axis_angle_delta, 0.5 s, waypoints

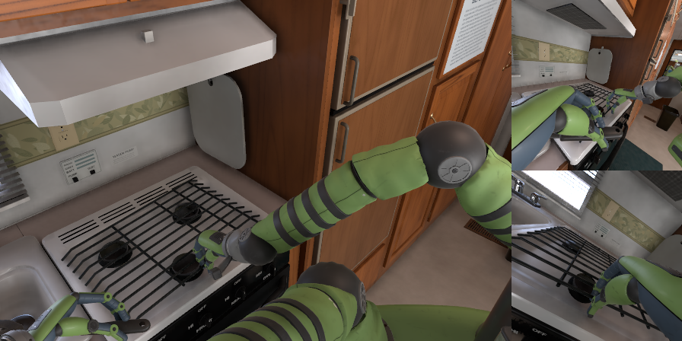R 271 488 49, 19 18 -96, 68 68 26, 7, tips 14 31 147, 20 55 145, 7 53 144. L 32 614 158, 28 -66 -69, -96 -19 -21, 19, tips 16 -25 147, 24 -58 144, 6 -58 145. Camera -358 355 783, 82 2 -57, 2 -100 0

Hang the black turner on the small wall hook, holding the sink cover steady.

right position: 0.2 0.0 1.7; rotation: 0.26 -0.92 -0.30 0.1; gripper: 2.1; thumb: 0.1 -0.7 0.0; index: 0.4 0.6 -0.2; middle: -0.1 0.8 -0.2
left position: 0.0 0.0 0.0; rotation: 0.99 0.16 0.02 0.1; gripper: 0.3; thumb: 0.4 -3.0 -0.3; index: -0.4 1.9 -0.8; middle: 0.0 1.5 -0.8
